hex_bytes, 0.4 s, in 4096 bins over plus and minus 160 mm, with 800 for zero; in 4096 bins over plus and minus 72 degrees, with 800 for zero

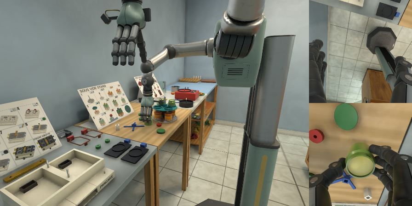R -47 371 968, -1 100 -1, -30 -1 -95, 48, tips 0 -34 145, 23 24 147, 0 33 146, -23 23 147. L -60 5 521, 0 100 0, 31 0 95, 126, tips 0 76 145, 23 -74 147, 0 -74 147, -23 -74 147. Base. Camera 466, -1 27 96, 100 2 0

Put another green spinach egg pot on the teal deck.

9933C95A68088009C1BBF8008008008008008008008008008008008007FF800800800800800000800800800800800800800800800800800800800800800
